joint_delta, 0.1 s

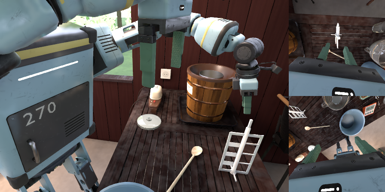R joints 125 -1 -73 64 -74 114 -108, 430 39 563, 0 0 -100, 0 -100 0, 110. L joints -48 140 40 69 118 -62 26, 600 410 339, 21 4 -98, 17 -99 0, 44. Torso joints 502. Base. Camera 563 -253 675, -46 75 -47, 85 52 0

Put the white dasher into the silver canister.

R499500499500500500500500 L469514501482493533509500 B500500500
